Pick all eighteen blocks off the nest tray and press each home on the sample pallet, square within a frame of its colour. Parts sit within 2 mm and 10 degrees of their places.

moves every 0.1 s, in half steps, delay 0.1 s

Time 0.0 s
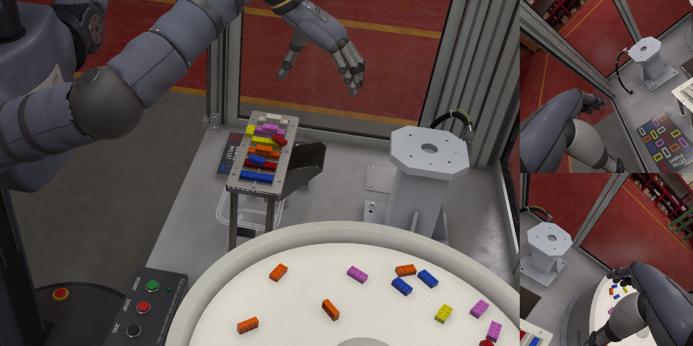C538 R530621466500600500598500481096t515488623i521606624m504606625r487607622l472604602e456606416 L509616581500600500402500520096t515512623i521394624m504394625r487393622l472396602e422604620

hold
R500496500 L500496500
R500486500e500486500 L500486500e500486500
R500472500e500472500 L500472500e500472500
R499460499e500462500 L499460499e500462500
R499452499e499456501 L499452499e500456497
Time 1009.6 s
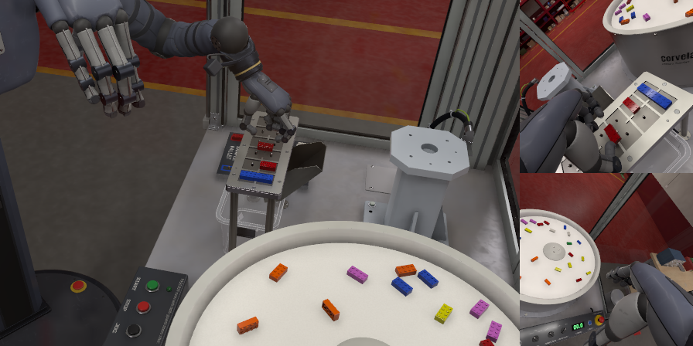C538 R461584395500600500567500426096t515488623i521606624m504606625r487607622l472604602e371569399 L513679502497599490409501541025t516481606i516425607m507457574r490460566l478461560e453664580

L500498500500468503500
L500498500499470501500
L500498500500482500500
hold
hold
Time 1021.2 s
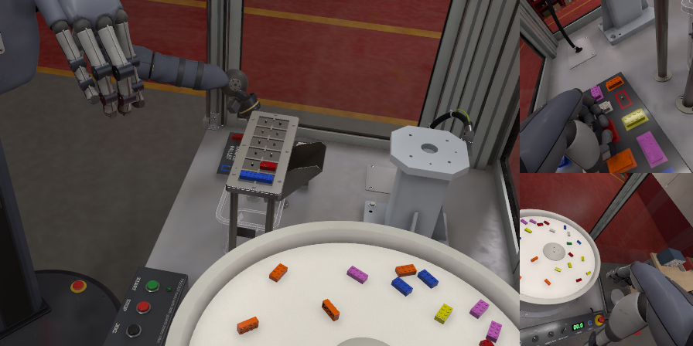C538 R461584395500600500567500426096t515488623i521606624m504606625r487607622l472604602e371569399 L518743569497598479401500516000t518464607i519444608m507456574r490460566l479461560e420676580

L501512499
L500512500t500499500m500500498r500500498l500499498
Lt500498500m500500498r500500498
L497512500t500498500i500501500m500500497r500499497l501499498
Lt500497500m500500497l501499498
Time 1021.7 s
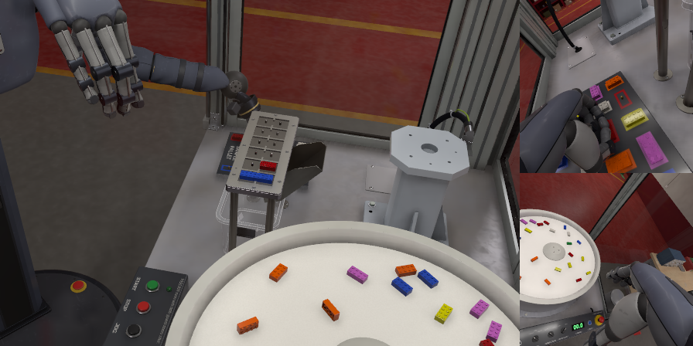C538 R460584395500600500567500426096t515488623i521606624m504606625r487607622l472604602e371569399 L519744568497598479401500516000t518461604i520449605m507456571r490459563l478460557e421676580

Li500502500m500500497r500500497l501499498
Li500501500m500500497r500500497l500500498
Lt500499500m500500497l500500498
L497510500t500499501i500500501
L497504500t500502501i500496501m499500501r500500501l500500501
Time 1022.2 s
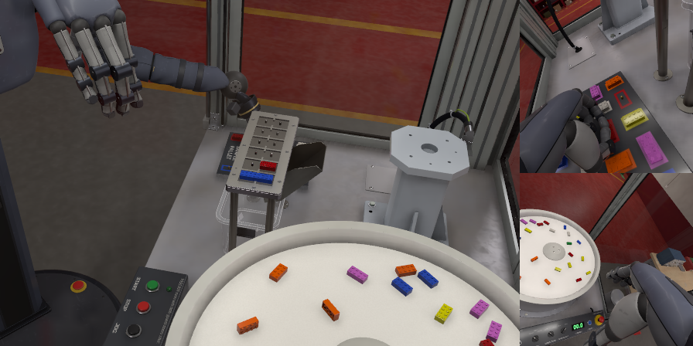C538 R460584395500600500567500426096t515488623i521606624m504606625r487607622l472604602e371569399 L519744568497598479401501516000t518461603i520449605m507456566r490459559l478459554e421677580

L497494500t500507503i499491502m499499504r500501504
L499478501t499510503i498488502m500500504l501502506
L500460500t499509503i498490502m500500502
L501438499499510499500t500505501i499495501m500500502r500500502
L503420497500520497500t500502500m500500505r500500502
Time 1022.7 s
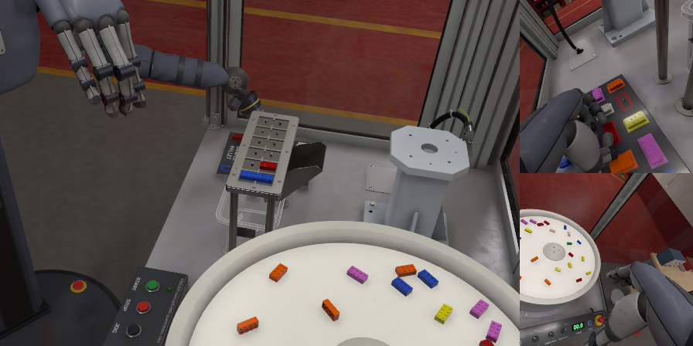C538 R461584395500600500567500426096t515488623i521606624m504606625r487607622l472604602e371569399 L519740568496598479401500516008t517469607i518437608m506456569r490460563l479461558e419676581

L507406495500526494500r500500502
L507402490498528496500m500500502r500500502
L506400484498530496500m500500501
L504400477498530496500
L503402470498532496500
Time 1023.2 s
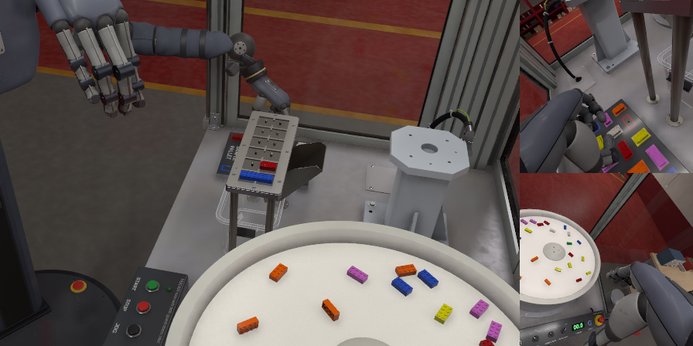C538 R461584395500600500567500426096t515488623i521606624m504606625r487607622l472604602e371569399 L520716566496598479408504538010t517471607i518435608m506456574r490460565l479461559e421667591

L502404462498534496500
L502412456498536496500
L499418450498536493500
L496424445498536493500
L495430439500534494500
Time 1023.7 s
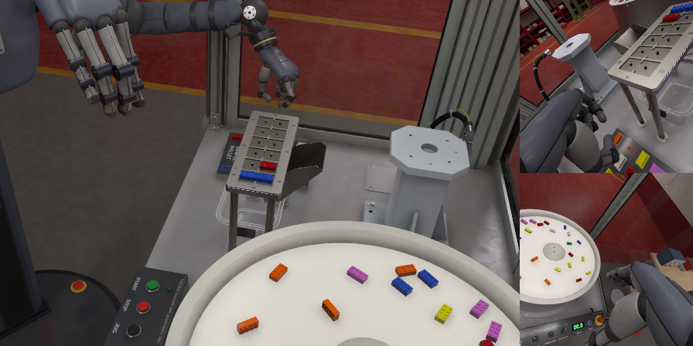C538 R461584395500600500567500426096t515488623i521606624m504606625r487607622l472604602e371569399 L520691556495598480424509565010t517471607i518435608m506456574r490460566l479461559e430659597

L495438431500534494500
L493446427501536493500
L492454423501536493500
L491460417501534493500
L492466413501534493500
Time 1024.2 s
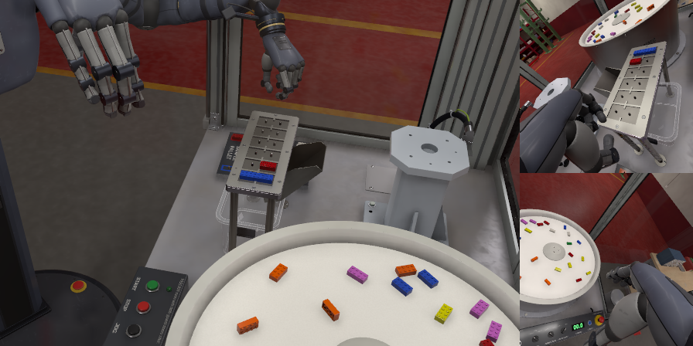C538 R461584395500600500567500426096t515488623i521606624m504606625r487607622l472604602e371569399 L518675538495598483450512586010t517471607i518435608m506456574r490460566l479461559e442654597

L491470408501534493500
L491478406504534493500
L488484403504534493500
L488490400503536494500
L490498400503536494500
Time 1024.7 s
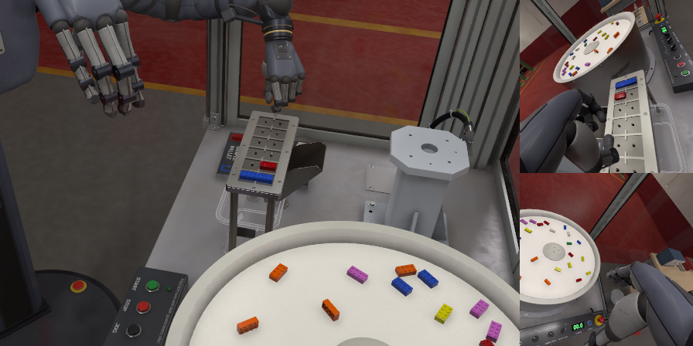C538 R461584395500600500567500426096t515488623i521606624m504606625r487607622l472604602e371569399 L515668513497599488480511597010t517471607i518435608m506456574r490460566l479461559e458646593

L492506410503532494500
L493514418500530494500
L494520435500528494500
L496524453501526496500
L497530473500516497500
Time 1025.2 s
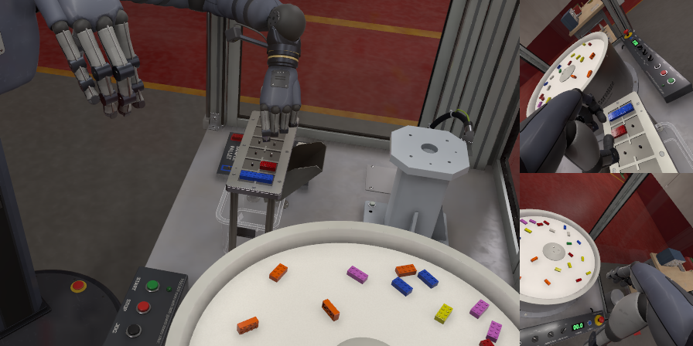C538 R461584395500600500567500426096t515488623i521606624m504606625r487607622l472604602e371569399 L513671491498600492511508599010t517471607i518435608m506456574r490460566l479461559e475635582

L499534489499506499500
L499526499
L499512501
hold
hold
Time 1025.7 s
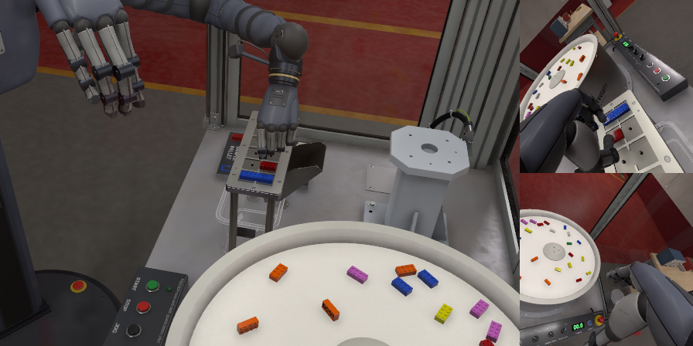C538 R461584395500600500567500426096t515488623i521606624m504606625r487607622l472604602e371569399 L513677488499600492518508598010t517471607i518435608m506456574r490460566l479461559e476640578

hold
hold
L500518500
L500534500500502500500
L500538500
L500530500
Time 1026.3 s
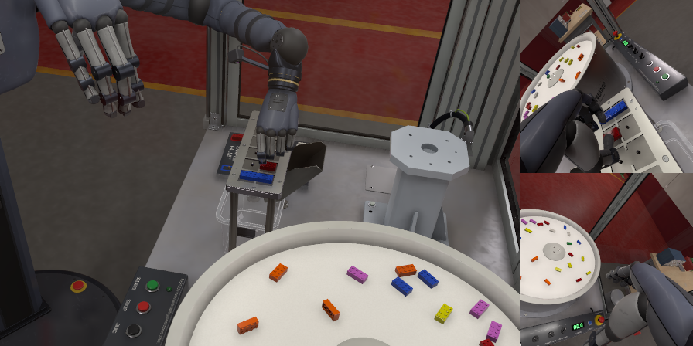C538 R461584395500600500567500426096t515488623i521606624m504606625r487607622l472604602e371569399 L513681487499600492519508598010t517471607i518435608m506456574r490460566l479461559e475641578

L500524500
L500518500
L500510500
L499506501501500501500
hold
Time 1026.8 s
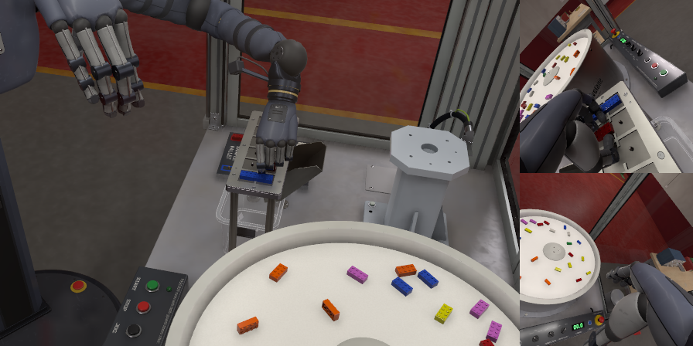C538 R460584395500600500567500426096t515488623i521606624m504606625r487607622l472604602e371569399 L513686487499600492519508598010t518471607i518435608m506456574r490460566l479461559e474644577

L500506500
Lt500495500i500504500
Li500505500
hold
Li500502500
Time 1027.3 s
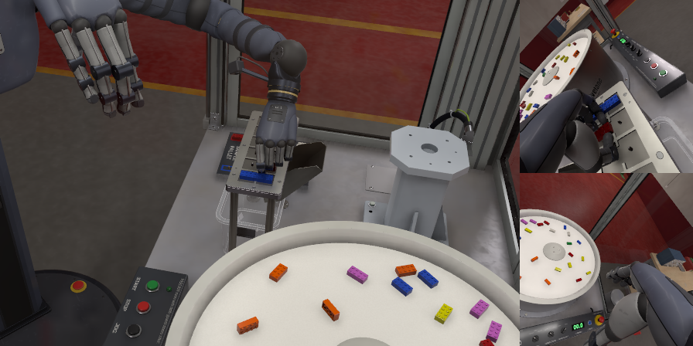C538 R460584395500600500567500426096t515488623i521606624m504606625r487607622l472604602e371569399 L513686487498600492519508598005t518468607i518438608m506456574r490460566l479461559e474644577

Lt500499498i501503498
L500504500500500500500t501491494i502511494m500500497r500499498l500499498
L500504500t502483490i504517490r500500497l500500497
Lt502481489i504519488m500500497r500500497l501500497
Lt502479488i504520488m500500497r500500497l501500497
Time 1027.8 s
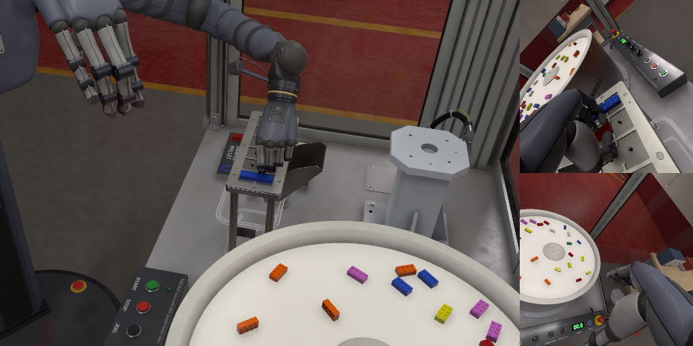C538 R460584395500600500567500426096t515488623i521606624m504606625r487607622l472604602e371569399 L513686487499600491519509598004t518467606i518440607m507456572r490460563l479461557e474644577

Lm500500497r500500497
Li504520487m500500497r500500497l500500498
Lm500500497r500500497l500500498
hold
Lt502479487m500500497r500499498l500499498
hold
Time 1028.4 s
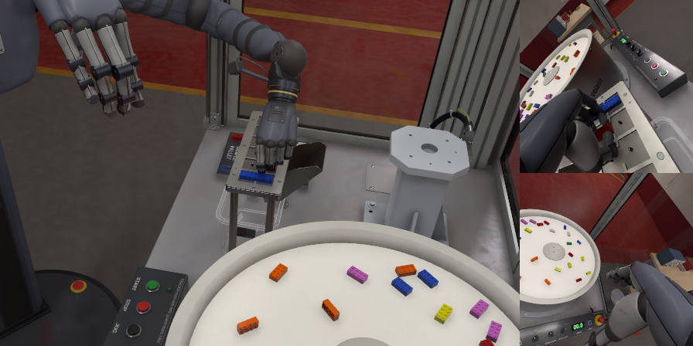C538 R460584395500600500567500426096t515488623i521606624m504606625r487607622l472604602e371569399 L513686487499600492519509598003t518467606i519440608m507456566r491460558l479460553e474644577

hold
Lm500499498r499499499l500499499
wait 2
Lr500499499l500499499
L500504500
L500502500
hold
L500500500
hold
L500498500503500500500t502481488i504519487r500499500
Lt502484491i503516490m500500499r500499499
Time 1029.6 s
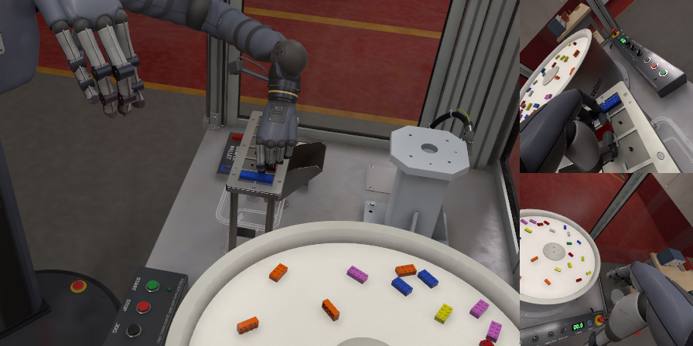C538 R461584395500600500567500426096t515488623i521606624m504606625r487607622l472604602e371569399 L513686487498600492519508598004t518467607i519440608m507455563r490458556l478458551e474644577

L500498500503500500500t501488493i502512493m500499499
L500496500504500498500
Lt502486492i503514492
L500494500503500500500t501488494i502512493
L500494500503500500500t501486492i503514491
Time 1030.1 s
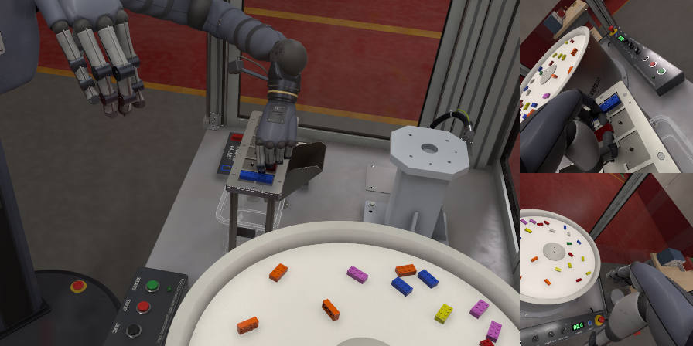C538 R461584395500600500567500426096t515488623i521606624m504606625r487607622l472604602e371569399 L513686487499600495519505598004t518467607i518441608m507454562r490457555l478458550e475643577

L501494499504500498500t502484491i504516490m500501501
Lt502482489i504518488
L500492500503500500500t502480487i504519486
L500492500503500500500t503479486i505520485
Lt502477485i505522484
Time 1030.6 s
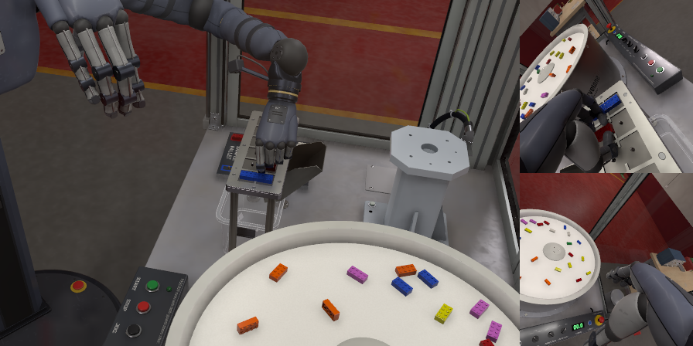C538 R461584395500600500567500426096t515488623i521606624m504606625r487607622l472604602e371569399 L513685487499600499519502598004t519467607i519441609m507455563r490457555l478458550e476643576

L499492499501498499500
L499490499
L500490500501500499500
L500490500
L500488500
